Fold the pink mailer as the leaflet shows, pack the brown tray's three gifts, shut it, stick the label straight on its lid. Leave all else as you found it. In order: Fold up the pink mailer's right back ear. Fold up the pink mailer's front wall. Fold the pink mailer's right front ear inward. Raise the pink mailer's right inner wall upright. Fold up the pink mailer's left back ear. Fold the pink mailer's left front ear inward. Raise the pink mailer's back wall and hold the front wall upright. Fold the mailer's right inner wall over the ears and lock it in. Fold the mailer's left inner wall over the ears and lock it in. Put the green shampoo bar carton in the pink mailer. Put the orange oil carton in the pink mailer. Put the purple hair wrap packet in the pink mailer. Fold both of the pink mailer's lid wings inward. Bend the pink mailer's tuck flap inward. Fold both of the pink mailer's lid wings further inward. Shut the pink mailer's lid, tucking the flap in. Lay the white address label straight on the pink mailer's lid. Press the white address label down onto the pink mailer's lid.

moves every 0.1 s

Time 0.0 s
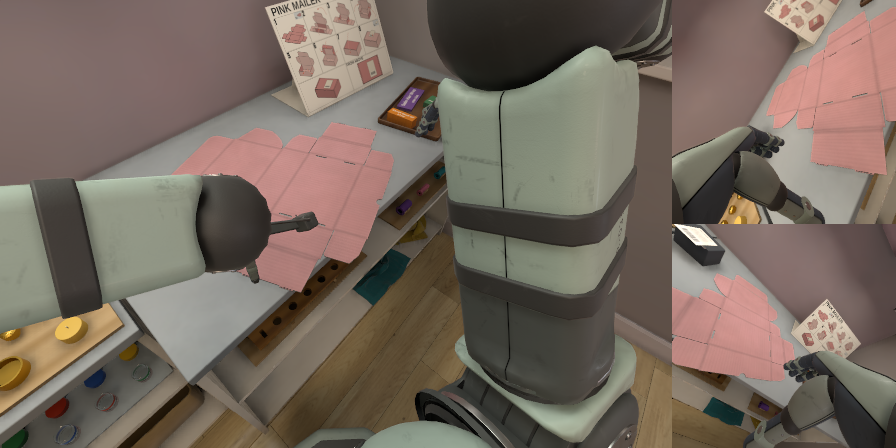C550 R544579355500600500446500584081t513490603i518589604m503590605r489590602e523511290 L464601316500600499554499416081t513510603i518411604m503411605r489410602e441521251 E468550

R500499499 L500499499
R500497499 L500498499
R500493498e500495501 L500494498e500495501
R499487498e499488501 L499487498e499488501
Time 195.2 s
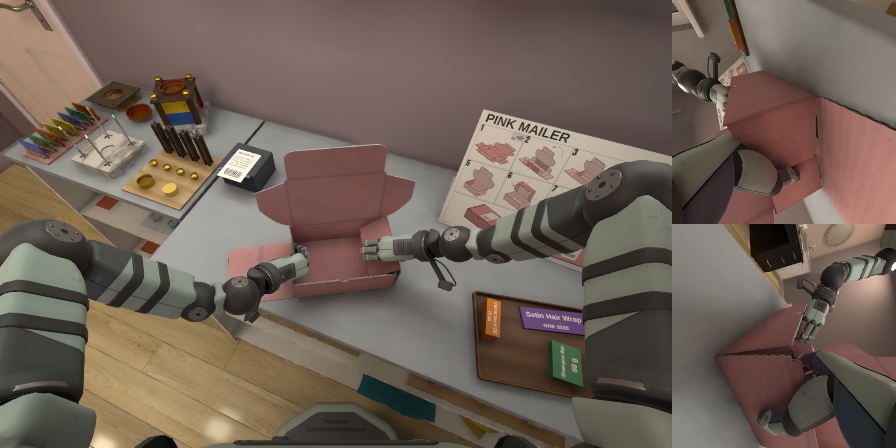C555 R528666344483587547402487488057t513513604i518584604m503581605r490576602e582568302 L475669341490559580401501487000t513466604i518457606m503456605r490457603e409587295 E500554

Rt501511499i500484502
Rt501512499i500483502m500491500r500497500
R504502500t501513498r500497500
R508505501500502497500t501514498i499482502m500490500r500497500 L499501498502502500500
R512508502500503496500t501515497i499481501r500497500 L498502496503503500500
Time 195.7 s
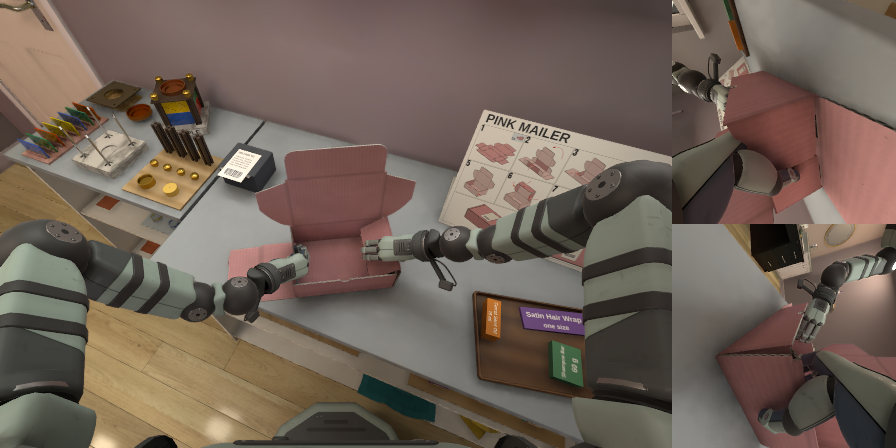C555 R529667344483587547401487488056t513514604i518585604m503582605r490573602e583568303 L475669341491559580401501488000t512466604i518457606m503456605r489457602e410587295 E500554

R512509502500503496500 L497502496503502500500
Rt501515497i499477501m501487500
R511508502
Rt501516497i499475502m501485500
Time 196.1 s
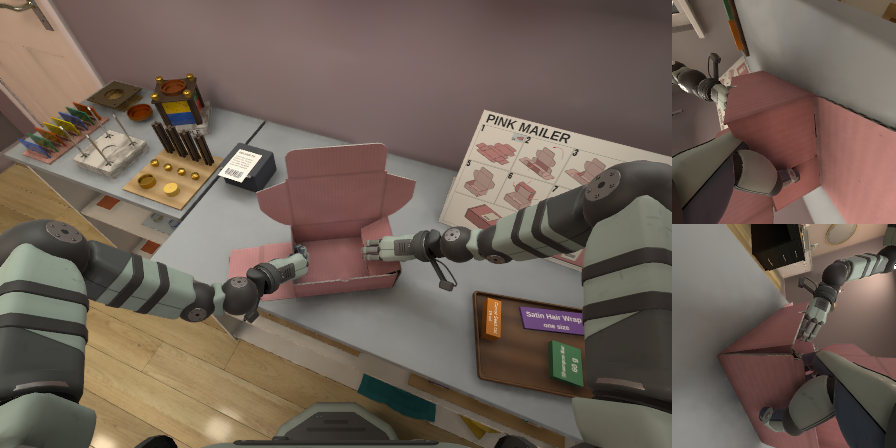C555 R529667345484587547401488489056t513516604i518586604m503583605r489574602e583568303 L475669341490559580401501487000t512466604i518457606m503456605r489456602e410587295 E500554

R501500500500500500500t502517497
Rt502519496i499474501
R502501500t502521495r500496500
Rt502524494
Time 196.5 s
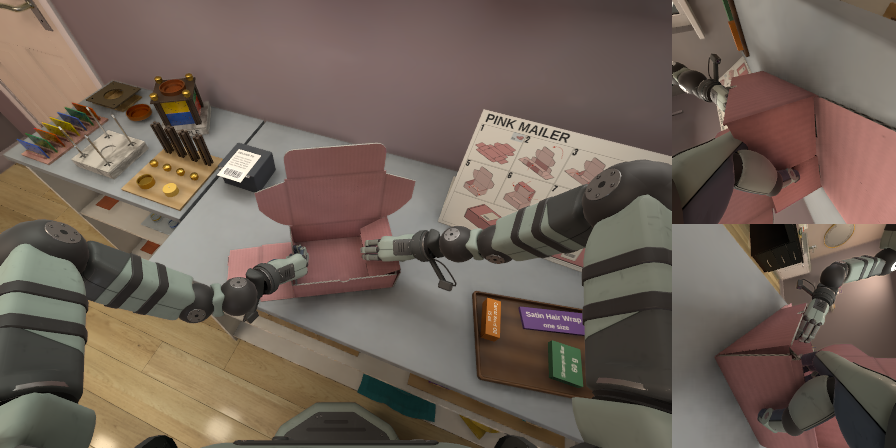C555 R528666344482586547402487488055t513514605i518584604m503580605r489571602e582568302 L475668341491559581401501488000t512466604i518457606m503456605r489457602e409587295 E500554

hold
R500499499500500500500t502526493i499475500m500486499r500497500
Rt502527492i499474500r500496500 L499503497
hold
Rt502529492r500498500
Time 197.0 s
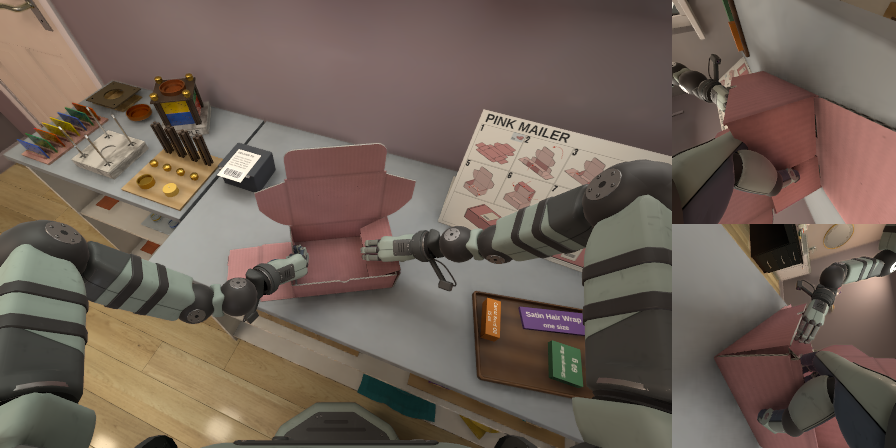C555 R528666344482586547402486487055t513513604i518583604m503580605r489570602e582568302 L475668341491558581401501488000t512466604i518457606m503456605r489457602e409587295 E500554

R499499499500500500500
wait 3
Rt502526493i499477500m501488499r500499500
Rt501512498i500490501m500495500
Rt500499500i500501500m500501500r500501500
hold
